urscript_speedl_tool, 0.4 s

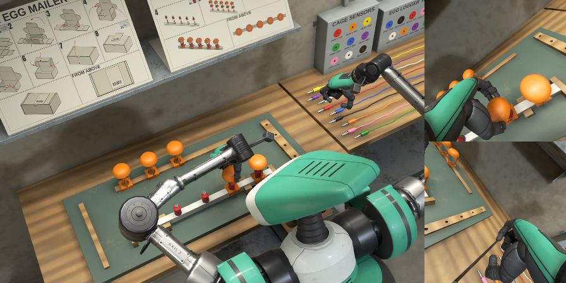R 307 1125 1236, -2 100 0, -80 -1 61, 18, tips 17 24 107, 17 70 108, 6 44 74, -10 40 66, -21 39 59. L -43 1177 1021, 2 100 -3, 48 -4 -88, 47, tips 13 -14 124, 24 -75 125, 5 -77 125, -10 -42 56, -22 -41 51. Base. Camera 1306, -6 71 70, 100 9 0

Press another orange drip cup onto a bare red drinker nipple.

speedl(in_tool([0.000, 0.000, 0.000, 0.00, 0.00, 0.00]), a=5) # right
rq_move(207) # right
set_thumb([0.000, 0.000, 0.000]) # right
set_index([0.000, 0.000, 0.000]) # right
set_middle([0.000, 0.000, 0.000]) # right
set_ring([0.000, 0.000, 0.000]) # right
set_little([0.000, 0.000, 0.000]) # right
speedl(in_tool([0.000, 0.001, -0.025, 0.00, 0.00, 0.00]), a=5) # left
rq_move(171) # left
set_thumb([0.000, 0.000, 0.000]) # left
set_index([0.000, 0.000, 0.000]) # left
set_middle([0.000, 0.000, 0.000]) # left
set_ring([0.000, 0.000, 0.000]) # left
set_little([0.000, 0.000, 0.000]) # left
set_base([0.000, 0.000, 0.000])
